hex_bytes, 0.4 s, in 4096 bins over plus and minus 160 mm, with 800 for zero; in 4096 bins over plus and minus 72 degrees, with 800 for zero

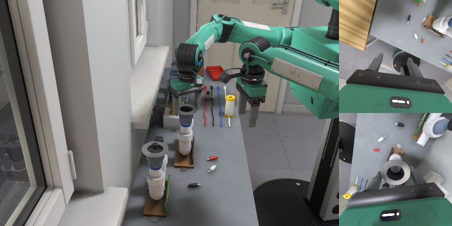R 65 592 1100, 0 100 0, -87 0 -50, 78. L 240 518 917, 1 100 0, -19 0 98, 70. Base. Camera 828, 0 48 88, 100 -1 0

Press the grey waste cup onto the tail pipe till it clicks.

7F98057EB8008008006B28008008008008008005C3800800800
